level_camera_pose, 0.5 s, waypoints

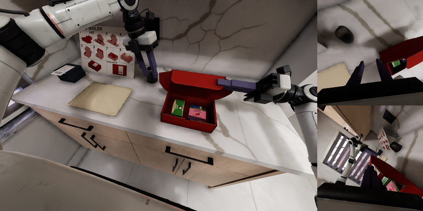R 225 234 324, -96 -1 27, 12 90 43, 2. L -39 269 445, 22 97 3, 84 -18 -50, 46. Base. Head 16 48. Camera 1346, 0 74 67, 100 0 0
R556558331404499527512590543002 L490567361522597503584482450046 B500500500 E500500

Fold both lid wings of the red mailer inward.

R567554328404504526500599487038 L490567361522597503585482450046
